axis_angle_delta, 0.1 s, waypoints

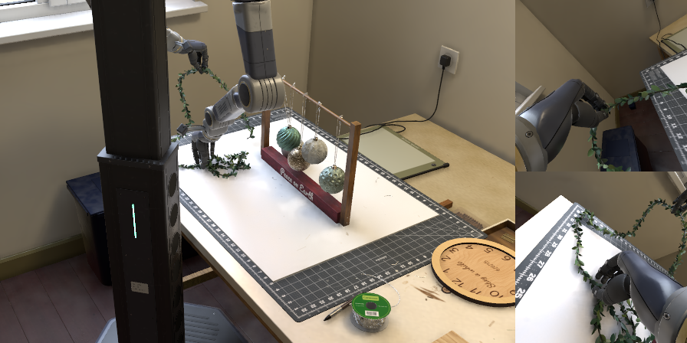R 287 -30 84, 0 0 -100, 80 60 0, 14, tips 15 31 124, 21 61 125, 4 59 125, -13 61 122, -27 63 109. L 648 69 239, 25 -19 -95, -81 49 -31, 0, tips 16 -41 124, 22 -52 126, 6 -52 126, -12 -47 122, -28 -49 109. Camera -1387 -538 1088, 84 17 -51, 21 -98 3

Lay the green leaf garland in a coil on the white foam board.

right position: 0.0 0.0 0.1; rotation: -0.26 0.12 -0.96 0.4; gripper: 0.5; thumb: -0.1 0.5 0.0; index: 0.0 -0.6 0.0; middle: 0.0 -0.6 0.0; ring: 0.0 -0.8 0.0; little: 0.0 -0.6 0.0
left position: 0.0 0.0 0.0; rotation: 0.76 -0.64 -0.05 0.1; thumb: 0.5 -3.9 -2.4; index: -0.3 2.4 -1.2; middle: -0.1 1.2 -0.7; ring: 0.0 0.0 0.0
